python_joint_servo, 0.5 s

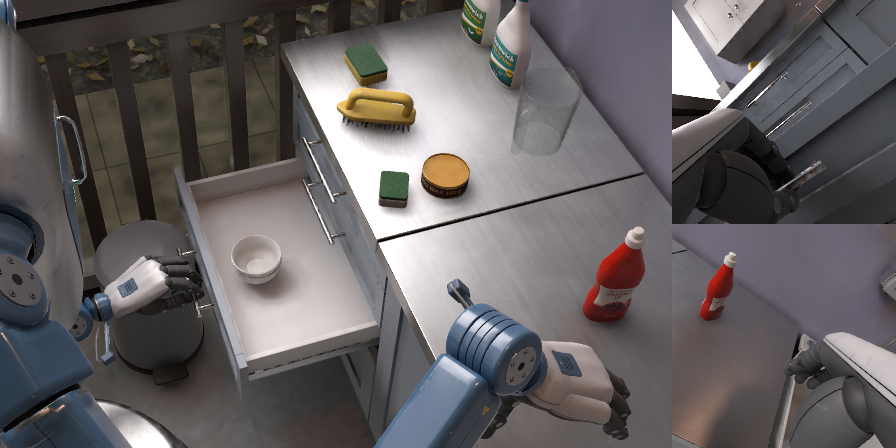R joints 39 55 -23 110 50 -86 30, 740 -417 631, 0 0 -100, 100 0 0, 136, tips 21 -15 175, 30 148 177, 6 149 178, -18 150 173, -40 147 146. L joints -13 30 -63 63 -97 -83 149, 346 337 29, 76 20 -61, -60 -13 -79, 0, tips 22 -58 176, 30 -74 177, 6 -78 178, -18 -85 172, -39 -76 155. Torso joints 444. Camera 268 -925 1748, 20 62 -76, 96 -26 4
right.servo_j([0.683, 0.953, -0.400, 1.926, 0.873, -1.505, 0.519])
right.gripper.move(0.136)
right.move_thumb(0.021, -0.015, 0.175)
right.move_index(0.030, 0.148, 0.177)
right.move_middle(0.006, 0.149, 0.178)
right.move_ring(-0.018, 0.150, 0.173)
right.move_little(-0.040, 0.147, 0.146)
left.servo_j([-0.223, 0.530, -1.097, 1.106, -1.691, -1.453, 2.598])
left.gripper.move(0.000)
left.move_thumb(0.022, -0.058, 0.176)
left.move_index(0.030, -0.074, 0.177)
left.move_middle(0.006, -0.078, 0.178)
left.move_ring(-0.018, -0.085, 0.172)
left.move_little(-0.039, -0.076, 0.155)
torso.move(0.444)

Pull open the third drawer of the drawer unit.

right.servo_j([0.683, 0.952, -0.401, 1.924, 0.872, -1.504, 0.518])
left.servo_j([-0.309, 0.521, -1.137, 1.094, -1.713, -1.564, 2.626])
left.move_thumb(0.026, -0.088, 0.163)
left.move_index(0.029, -0.061, 0.171)
left.move_middle(0.007, -0.068, 0.173)
left.move_ring(-0.017, -0.080, 0.171)
